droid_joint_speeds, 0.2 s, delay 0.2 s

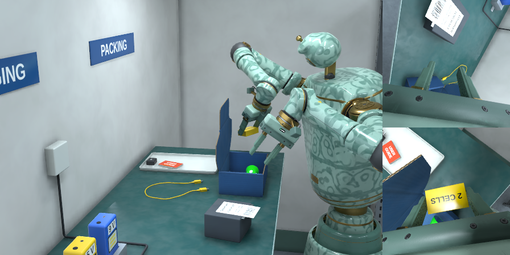R joints 139 23 -108 134 145 -118 22, 377 -160 170, 22 -45 -87, -87 -49 3, 74. L joints 88 73 -51 138 110 -104 -10, 475 270 208, 56 -14 -82, 79 -21 58, 45. Torso joints 214. Base. Camera 928 1571 670, -17 -95 -26, -98 19 -2

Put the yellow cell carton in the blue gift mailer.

[-0.59, -0.15, 0.14, -0.22, -0.86, -0.19, -0.71, 0.35, 0.01, -0.01, 0.00, 0.00, 0.00, -0.01, 0.01, 0.59, 0.000, 0.000, 0.000, 0.00]
